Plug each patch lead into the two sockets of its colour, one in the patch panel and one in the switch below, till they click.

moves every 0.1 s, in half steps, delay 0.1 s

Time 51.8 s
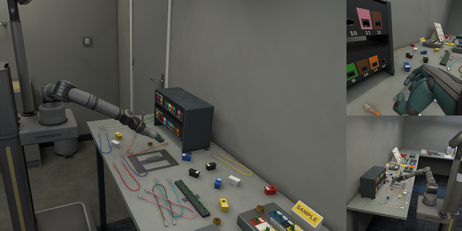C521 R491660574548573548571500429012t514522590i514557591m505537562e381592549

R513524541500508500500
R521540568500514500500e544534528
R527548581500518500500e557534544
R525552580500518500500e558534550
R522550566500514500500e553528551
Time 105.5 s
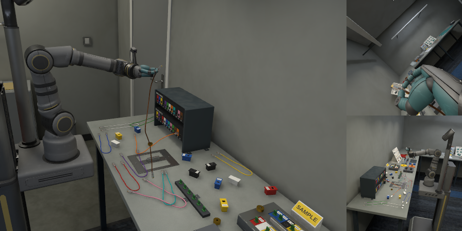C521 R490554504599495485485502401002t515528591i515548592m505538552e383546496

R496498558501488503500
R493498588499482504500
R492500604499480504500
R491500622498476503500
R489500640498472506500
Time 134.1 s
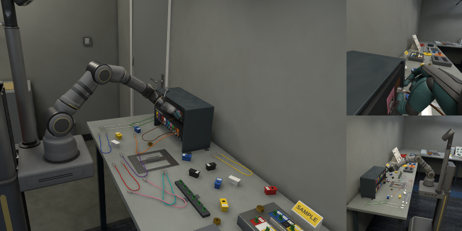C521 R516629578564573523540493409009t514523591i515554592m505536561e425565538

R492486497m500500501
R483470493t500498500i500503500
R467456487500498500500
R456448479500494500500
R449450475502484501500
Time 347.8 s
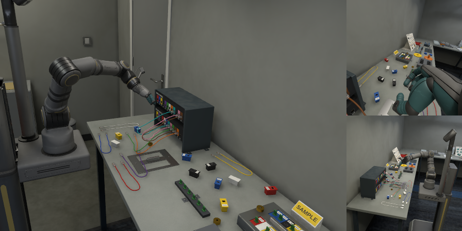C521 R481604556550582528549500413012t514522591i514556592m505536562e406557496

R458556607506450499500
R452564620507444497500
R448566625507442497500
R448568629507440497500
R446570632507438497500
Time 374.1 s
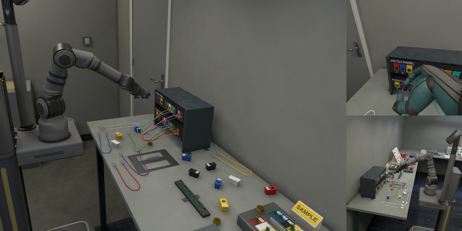C521 R456618628478573565595500533012t514522591i514557592m506537562e383550551

B497571500
B496572500
B496571500
B496568500
B497564500
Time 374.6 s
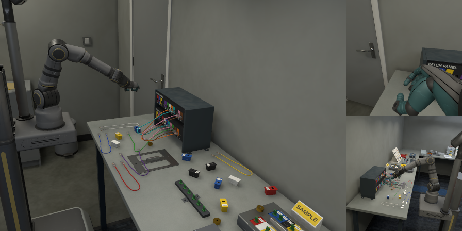C521 R437618660478573564595500533012t514522591i514557592m506537562e364550583

B497560500
B498554501
B498547501
B498539500
B498530500
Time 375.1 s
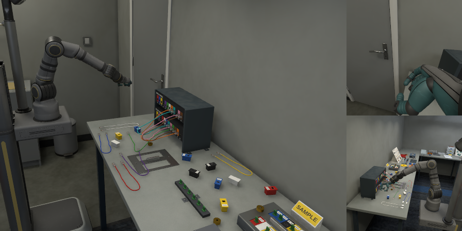C521 R425618682478573564595500533012t514522591i514557592m506537562e352550603

B499520500
B499511500
hold
hold
hold
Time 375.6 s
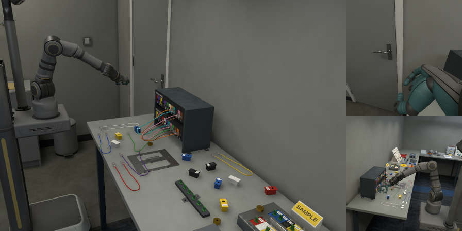C521 R421618688478573565595500533012t514522591i514557592m506537562e347550612

hold
hold
R502512472
R504528442
R504548399
R505562370
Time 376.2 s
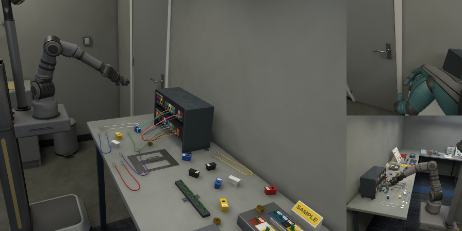C521 R421621683478573564595500533012t514522591i514557592m506537562e347551608

R503570351
R503574347
R502576341
R503580340
R504578338
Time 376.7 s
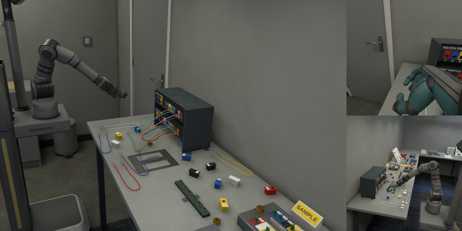C521 R422635653478573565595500533012t514522591i514557592m506537562e349556594

R504578343
R503576344
R503576347
R503574351
R503568361
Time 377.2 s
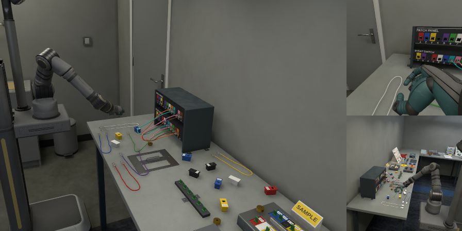C521 R423650621478573565595500533012t514522591i514557592m506537562e352567580

R501554389
R500538422
R501522457
hold
hold
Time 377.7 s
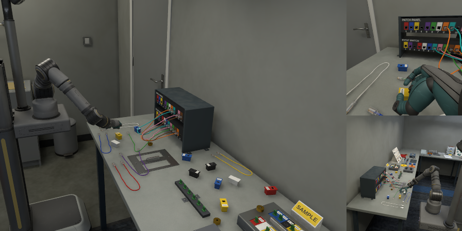C521 R423659602478573565595500533012t514522591i514557592m506537562e354574574

hold
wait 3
R502500504
hold
hold
hold
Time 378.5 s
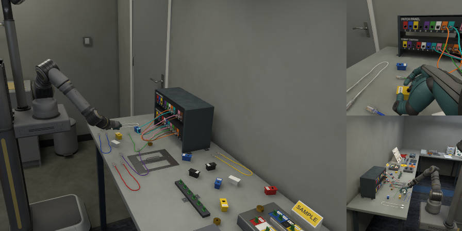C521 R423660602478573565595500533012t514522591i514557592m506537562e354574574

hold
R485512514
R469526527500502500500
R452542542500504500500
R444550549
R449552545500504500500
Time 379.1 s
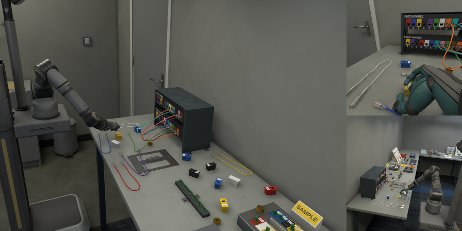C521 R417665608479573565595500531012t514522591i514557592m506537562e352574573

R460548538
R474544528
R485540519
R494532513
R499524509
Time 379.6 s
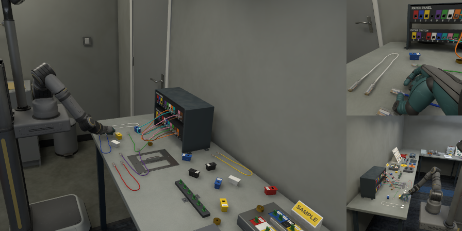C521 R411674613480573565595500530012t514522591i514557592m506537562e351579569

hold
hold
hold
Rt500504500i501495500
hold
Rt500504500
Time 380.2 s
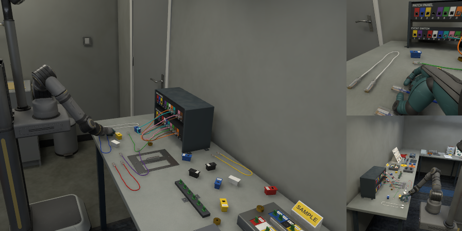C521 R411676614479573565595500530010t515523591i515555592m506537562e351580569

Ri500495500
Rt499502500i500495500
Rt499502500i500495500
Rt499503500i500495500
Rt499501499i500498499
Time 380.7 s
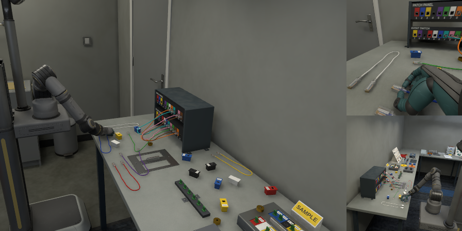C521 R411676614479573565595500530003t515527591i515548592m506537562e351580569

Rt500508496i502492496m500500498
Rt501515492i503486491m500500497
Rt501516491i503485490
Rm500500497
Rt501516491i503485490m500500497
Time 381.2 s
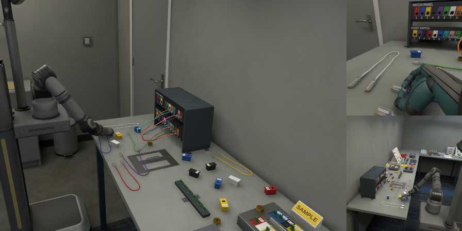C521 R411676614479573565595500530002t515528590i516547592m506537559e351580569

hold
Rm500500497
hold
R500500500
R501486498m500500498
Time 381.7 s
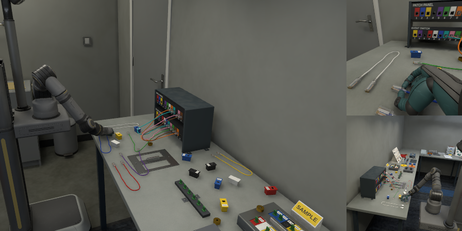C521 R411676614479573565595500530002t515528590i515547592m506537555e351580569

R502468497502502501500
R504436491514504505500t501514492i503486491m500501498
R507408483529506508500t500510495i502490494
R510374468547514513500t500507497i501492496m500501499
R513348456560520515500t500509496i501491495e454470503
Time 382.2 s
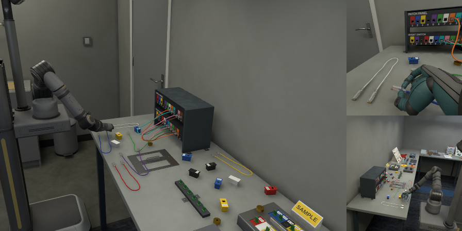C521 R412662612480564574596500527002t515528591i516547592m506538553e348574571

R513332449561528513500t501511495i502489494
R512328447556536510500t501512493i503488492
R510326451547542506500t501514492i503486491
R509328455539548503500t502515491i504485490
R506328463536550500500t502516491i504485489
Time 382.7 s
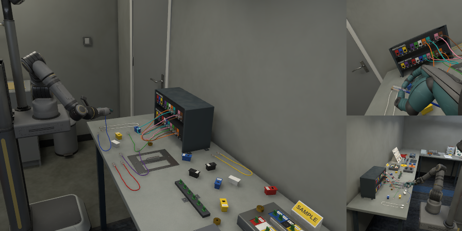C521 R415627602498532595600500502003t515528591i515547592m506538553e335562577

R504328473534554497500
R498330489532554495500
R494338505532556493500
R490346518530558492500
R490352525530558489500e522494768
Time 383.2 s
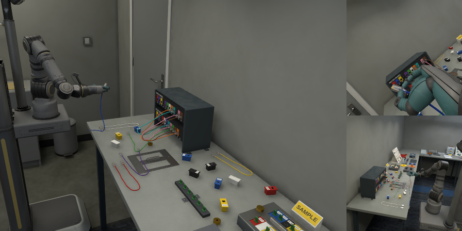C521 R415593600535511593593501465002t515528591i515547592m506538553e329546612

R488346528527560485500
R486334531528562480500
R482332534526560476500e459600715
R483340535524556475500e450610672
R485368529519546479500e458596621
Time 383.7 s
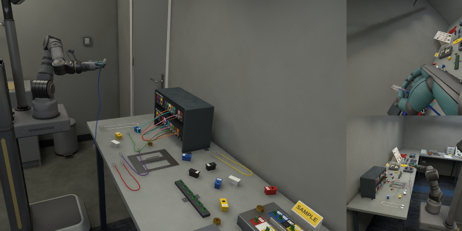C521 R414561605570491570571502429002t515528591i515547592m506538553e327559659

R490402522516534484500e468574578
R494440513510520490500
R498470506
R502488501502504497500t501514492i503486491
Rt500509495i502490494
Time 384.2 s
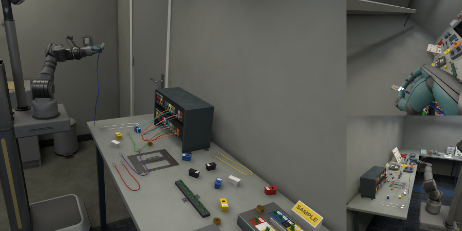C521 R412548607579481558559502420003t515528591i515547592m506538553e322569669

Rt500507496i501492495
Ri501492495
hold
hold
R504502498
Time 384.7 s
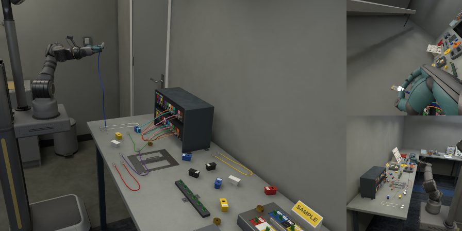C521 R412548607579481558559502419003t515527590i515547592m506538553e322569669

hold
hold
R502500497
hold
hold
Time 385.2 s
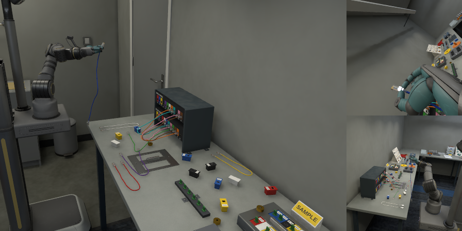C521 R413548607579481558559502419003t515527590i515547592m506538553e322568669

hold
hold
hold
hold
hold
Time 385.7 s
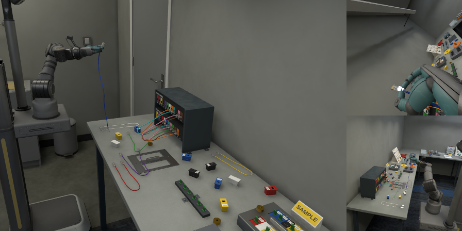C521 R413548607579481558559502419003t515527590i515547592m506538553e322568669

hold
hold
hold
hold
hold
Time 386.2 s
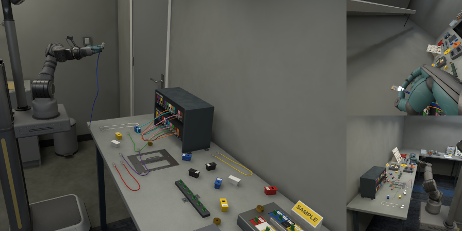C521 R413548607579481558559502419003t515527590i515547592m506538553e322568669

hold
hold
hold
hold
hold
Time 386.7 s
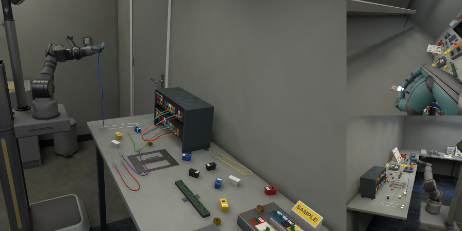C521 R413548607579481558559502419003t515527590i515547592m506538553e322568669

hold
hold
hold
hold
hold
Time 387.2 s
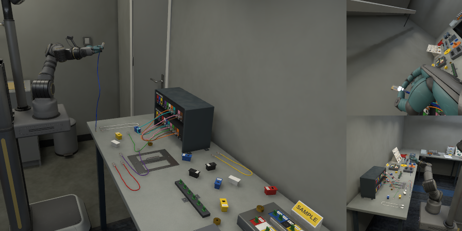C521 R413548607579481558559502419003t515527590i515547592m506538553e322568669

hold
hold
hold
hold
hold
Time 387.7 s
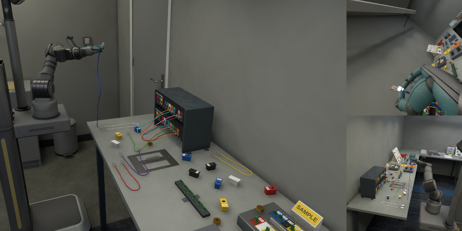C521 R413548607579481558559502419003t515527590i515547592m506538553e322568669

hold
hold
hold
hold
hold
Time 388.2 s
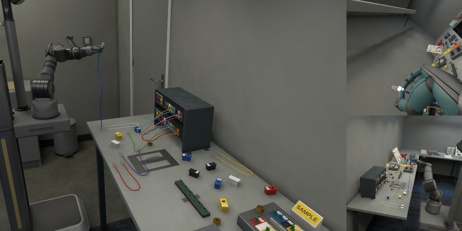C521 R413548607579481558559502419003t515527590i515547592m506538553e322568669

hold
hold
hold
hold
hold
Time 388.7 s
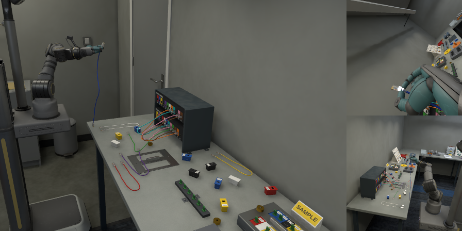C521 R413548607579481558559502419003t515527590i515547592m506538553e322568669

hold
hold
hold
hold
hold
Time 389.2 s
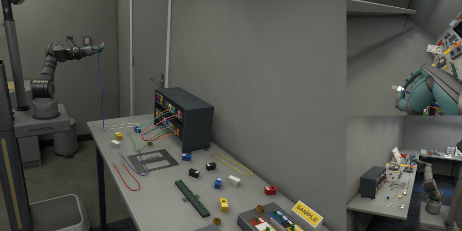C521 R413548607579481558559502419003t515527590i515547592m506538553e322568669

hold
hold
hold
hold
hold
